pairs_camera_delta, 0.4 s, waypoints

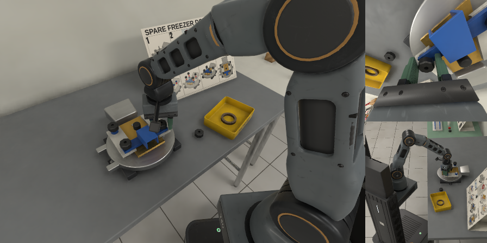R -66 7 597, -2 70 72, -99 9 -12, 39. Base. Camera 529, 2 -70 -71

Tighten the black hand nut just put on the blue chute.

position x=+0 y=+0 z=+0 rotation rx=+1.2 ry=-38.6 rz=-39.6 | base forward=+0 left=+0 turn_left=+0.0
